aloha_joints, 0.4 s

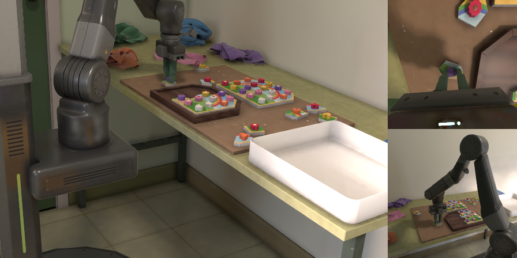R joints -35 32 97 0 51 30, 454 194 45, 0 0 -100, 8 -100 0, 21. Torso joints 366. Base. Camera -519 -1417 632, 52 77 -38, 84 -54 4
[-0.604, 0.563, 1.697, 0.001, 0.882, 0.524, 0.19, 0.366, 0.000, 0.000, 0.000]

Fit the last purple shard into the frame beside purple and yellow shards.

[-0.532, 0.436, 1.720, 0.001, 0.987, 0.243, 0.11, 0.366, 0.000, 0.000, 0.000]
